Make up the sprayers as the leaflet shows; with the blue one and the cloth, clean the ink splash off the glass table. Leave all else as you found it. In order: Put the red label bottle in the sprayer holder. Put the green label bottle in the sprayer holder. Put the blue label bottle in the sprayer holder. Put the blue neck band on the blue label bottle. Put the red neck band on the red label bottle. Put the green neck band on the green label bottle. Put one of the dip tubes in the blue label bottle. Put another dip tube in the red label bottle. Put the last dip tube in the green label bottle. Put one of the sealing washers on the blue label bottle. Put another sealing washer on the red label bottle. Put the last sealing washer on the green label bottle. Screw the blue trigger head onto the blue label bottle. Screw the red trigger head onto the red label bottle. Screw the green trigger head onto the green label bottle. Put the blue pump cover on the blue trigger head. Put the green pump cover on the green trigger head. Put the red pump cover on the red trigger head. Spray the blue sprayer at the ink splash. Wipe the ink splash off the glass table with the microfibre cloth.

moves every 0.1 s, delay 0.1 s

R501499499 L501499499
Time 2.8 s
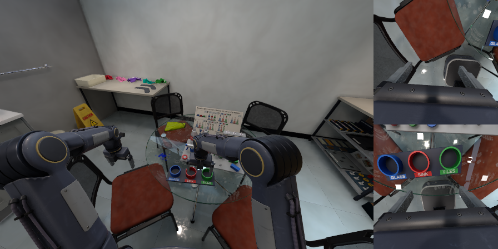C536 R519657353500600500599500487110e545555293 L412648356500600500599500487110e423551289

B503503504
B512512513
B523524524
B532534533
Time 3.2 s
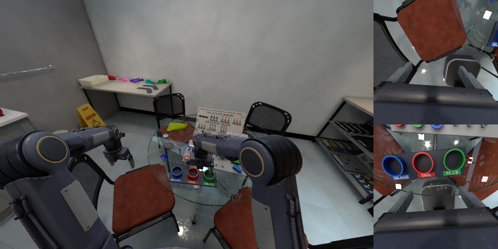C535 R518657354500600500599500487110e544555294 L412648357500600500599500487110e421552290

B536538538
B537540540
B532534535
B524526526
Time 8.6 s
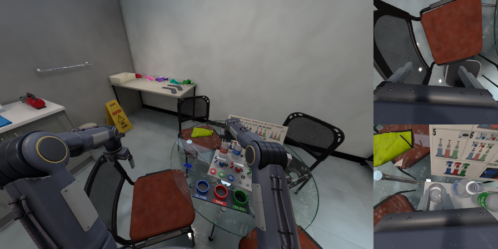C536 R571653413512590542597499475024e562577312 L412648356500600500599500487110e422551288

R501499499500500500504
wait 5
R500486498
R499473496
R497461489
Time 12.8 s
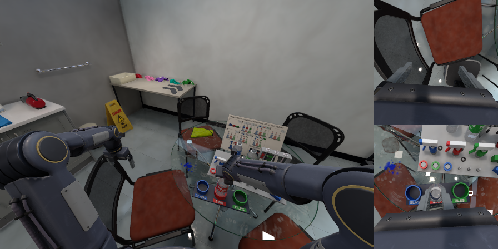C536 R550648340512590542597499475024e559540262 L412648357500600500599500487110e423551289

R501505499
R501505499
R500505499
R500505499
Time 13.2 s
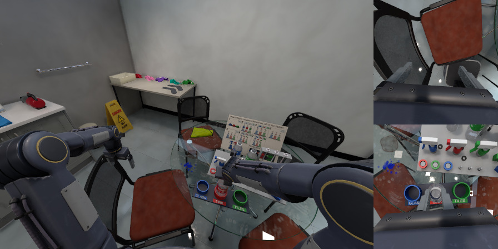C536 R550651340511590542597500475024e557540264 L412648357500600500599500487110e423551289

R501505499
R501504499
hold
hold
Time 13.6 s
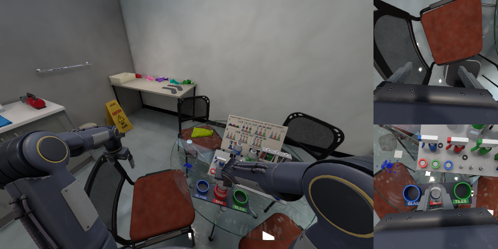C536 R550653340512590542597499475024e555541266 L412648357500600500599500487110e423551289

hold
R500500499500500500518
hold
hold
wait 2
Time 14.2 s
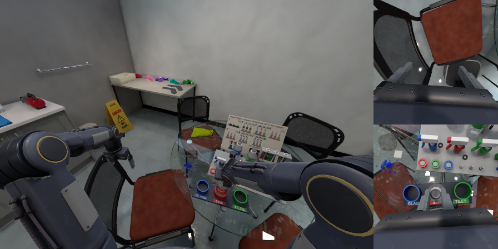C536 R550653340512590542597499475031e555541266 L412648357500600500599500487110e423551289

hold
hold
R501499499
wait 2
R501487499
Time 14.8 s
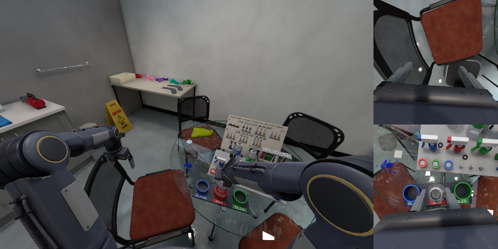C536 R550653340512590542597499475042e555541266 L412648357500600500599500487110e423551289

R503475501
R512471508
R522476516
R531483525
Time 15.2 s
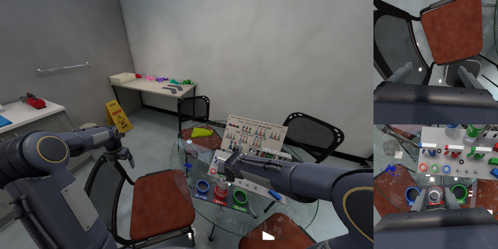C536 R555642344511590542597499475042e564540261 L412648357500600500599500487110e423551289

R536487530
R540491533
R541494533
R542496534501499501500
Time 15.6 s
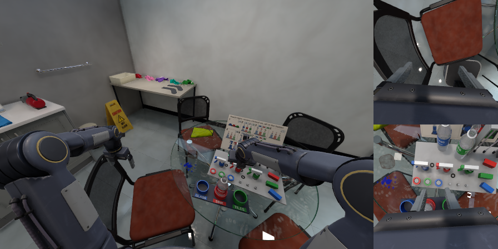C536 R571638358511590542597499475042e569543268 L412648357500600500599500487110e422551289

R542497534
R543498534501500500500
R541500534
R541501534
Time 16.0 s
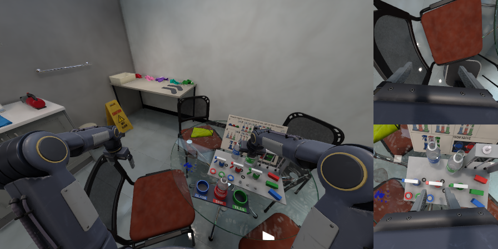C536 R589638373510590542597500475042e575549279 L412648357500600500599500487110e422551289

R541502533
R540505532
R536508529
R528511522
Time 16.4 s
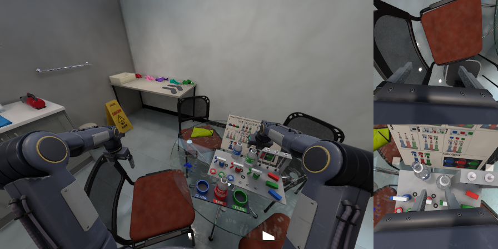C536 R605640387510590542597500475042e582559291 L412648356500600500599500487110e422551288

R519512515
R509507507
R503502502
hold
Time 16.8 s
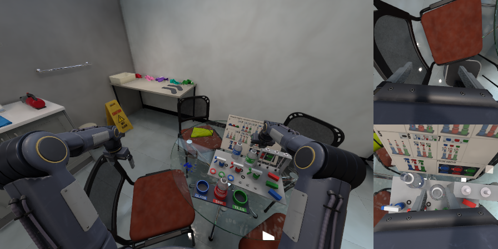C536 R611644391511590543597500475042e584564295 L412648356500600500599500487110e422551288

hold
R501509498
R502518498
R501521498
R500515499
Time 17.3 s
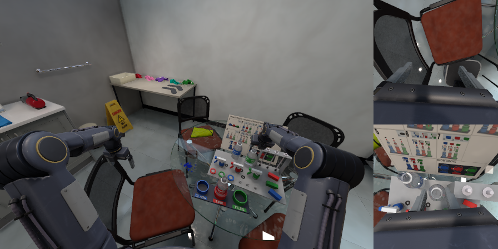C536 R611649391511590543597500475042e585566297 L412648356500600500599500487110e422551288

R500508498
hold
hold
R500499499500500500477
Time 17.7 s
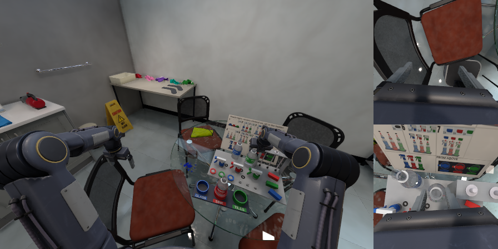C536 R611652391511590543597500475042e585567297 L412648356500600500599500487110e422551288

hold
hold
hold
hold
hold
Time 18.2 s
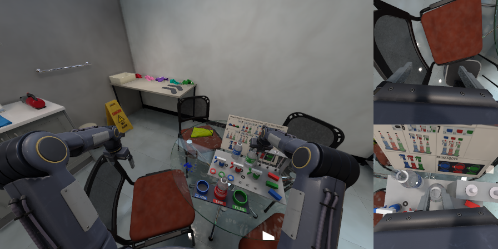C536 R611652391511590542597500475024e585567297 L412648356500600500599500487110e422551288

hold
R500499499500500500493
R500499499500500500504
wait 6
R500486499
R499471497
R494460489
R488457480
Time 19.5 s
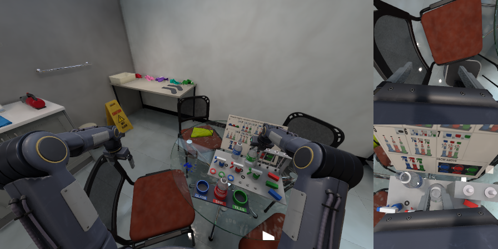C536 R610645390511590543597500475024e584562293 L412648356500600500599500487110e422551288

R482461471
R478468463
R475479457
R472486454
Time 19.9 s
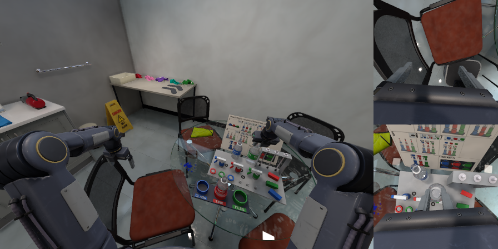C536 R602630377511590543597500475024e580550277 L412648356500600500599500487110e422551289

R472492454
R471496454
R471501452
R472504453
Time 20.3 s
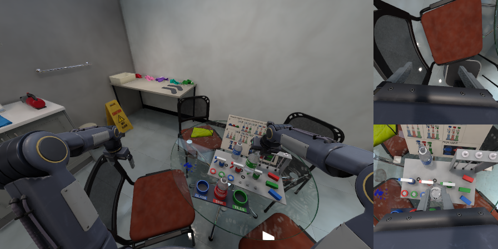C536 R590627358511590543597500475024e579542258 L412648357500600500599500487110e422551289

R472509454
R473514455
R478522463
R483527471
